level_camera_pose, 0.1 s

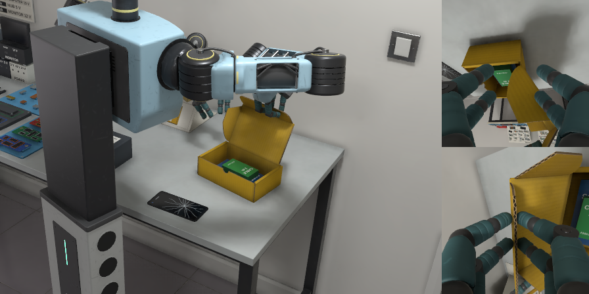R 194 764 1571, 33 86 39, -56 52 -65, 3, tips 18 -11 129, 19 8 130, -19 9 131, -19 -10 131. L 21 834 1682, 30 86 -41, 78 3 63, 48, tips 19 32 131, 19 -32 131, -19 -32 131, -19 33 131. Base. Camera 986, 2 50 87, 100 -5 0
R548691643533586539444552435003t500500500i500500500m500500500r500500500 L505709670530586459578503563048t500500500i500500500m500500500r500500500 B500500500

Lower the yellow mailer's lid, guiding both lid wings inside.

R556686634529588538444548432046t500480501i500523500m500524499r500479500 L510707673518587454588506546023t500492499i500513497m500513498r500487497
